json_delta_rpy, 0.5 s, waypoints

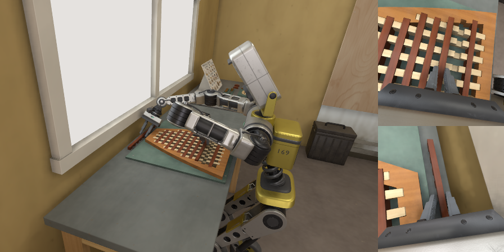R 662 -86 25, 29 50 -81, 94 2 34, 25. L 301 -116 43, -3 -50 -87, -100 -1 4, 15. Base. Camera 73 1024 670, 25 -87 -42, -95 -31 8

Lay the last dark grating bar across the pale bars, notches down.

{"right": {"position": {"x": 0.5, "y": 0.9, "z": -1.8}}, "left": {"position": {"x": -1.7, "y": 0.2, "z": -7.6}, "rotation": {"roll": -0.1, "pitch": -2.5, "yaw": 0.0}, "grip": 0.00}, "base": {"forward": 0.1, "left": 0.0, "turn_left": 0.0}}
